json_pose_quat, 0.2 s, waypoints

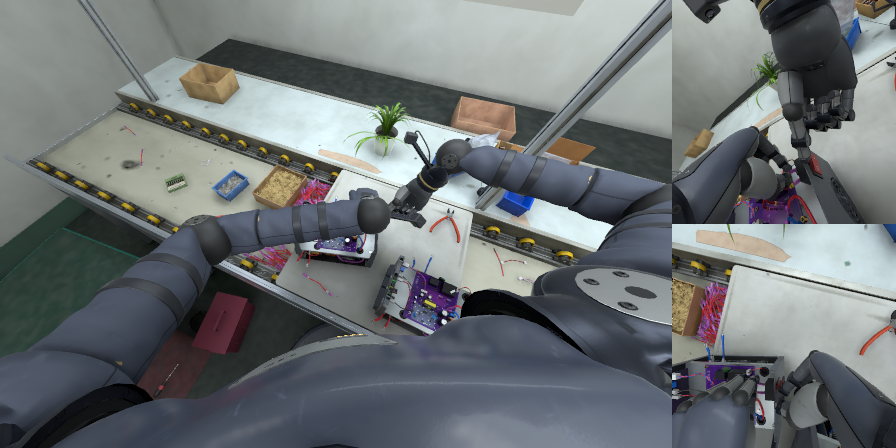R 413 -222 204, -30 80 -52, 42 -38 -82, 0, tips 14 38 123, 18 49 125, 6 44 68, -10 41 61, -21 40 55. L 436 -175 183, 10 5 -99, -93 35 -8, 0, tips 11 -40 124, 17 -54 126, 6 -45 63, -10 -42 56, -22 -42 51. Base. Head -13 60. Camera 115 -15 731, 49 -11 -86, -23 -97 0
{"right": {"position": [0.413, -0.222, 0.204], "rotation": [0.488, -0.830, -0.270, 0.024], "gripper": 0.000, "thumb": [0.014, 0.038, 0.123], "index": [0.018, 0.049, 0.125], "middle": [0.006, 0.044, 0.068], "ring": [-0.010, 0.041, 0.061], "little": [-0.021, 0.040, 0.055]}, "left": {"position": [0.436, -0.175, 0.183], "rotation": [0.056, -0.570, 0.820, -0.007], "gripper": 0.000, "thumb": [0.011, -0.040, 0.124], "index": [0.017, -0.054, 0.126], "middle": [0.006, -0.045, 0.063], "ring": [-0.010, -0.042, 0.056], "little": [-0.022, -0.042, 0.051]}, "base": [0.000, 0.000, 0.000], "head": [-0.229, 1.041]}

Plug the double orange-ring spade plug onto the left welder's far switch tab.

{"right": {"rotation": [0.489, -0.828, -0.274, 0.026], "thumb": [0.014, 0.042, 0.122], "index": [0.018, 0.051, 0.125], "ring": [-0.010, 0.042, 0.061], "little": [-0.022, 0.040, 0.055]}, "left": {"position": [0.438, -0.175, 0.185], "rotation": [0.053, -0.552, 0.832, -0.005], "thumb": [0.015, -0.038, 0.124], "index": [0.016, -0.055, 0.125], "middle": [0.006, -0.043, 0.071], "ring": [-0.010, -0.040, 0.061], "little": [-0.021, -0.039, 0.056]}, "base": [0.000, 0.000, 0.001]}
